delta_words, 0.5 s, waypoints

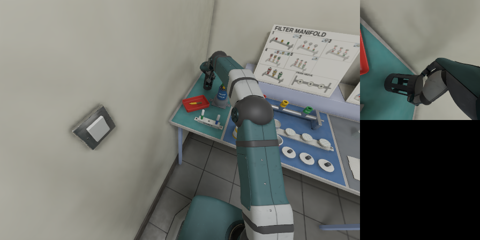R 182 489 754, 44 82 37, -65 0 76, 34, tips 16 12 124, 15 78 125, 6 44 69. Base. Camera 616, 0 78 63, 100 0 0

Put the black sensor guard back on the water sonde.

R right 10 up 131 near 16 cw 1 close 15t501517498i502485498m500500496 B500500500
